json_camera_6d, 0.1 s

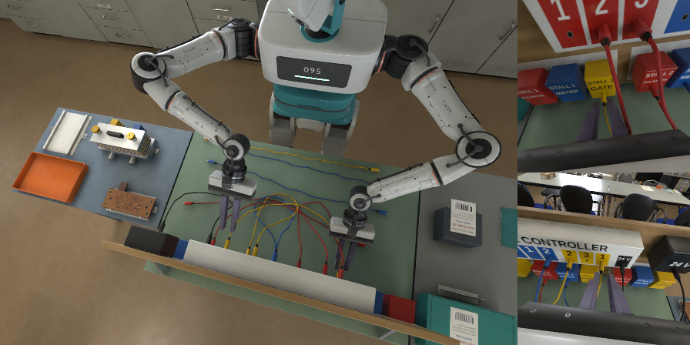R -93 163 862, -13 89 43, -95 -24 21, 21. L 276 308 942, -9 90 43, -97 -18 18, 21. Base. Camera 1096, -11 -35 -93
{"right": {"position": [-0.093, 0.163, 0.862], "rotation": [-0.291, 0.383, -0.877, -0.947, -0.243, 0.208], "gripper": 0.021}, "left": {"position": [0.276, 0.308, 0.942], "rotation": [-0.239, 0.400, -0.885, -0.967, -0.178, 0.180], "gripper": 0.021}, "base": [0.000, 0.000, 0.000]}

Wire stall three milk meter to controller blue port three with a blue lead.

{"right": {"position": [-0.101, 0.118, 0.863], "rotation": [-0.382, 0.353, -0.854, -0.896, -0.366, 0.249], "gripper": 0.021}, "left": {"position": [0.283, 0.280, 0.936], "rotation": [-0.160, 0.410, -0.898, -0.987, -0.073, 0.143], "gripper": 0.021}, "base": [0.000, 0.000, 0.000]}
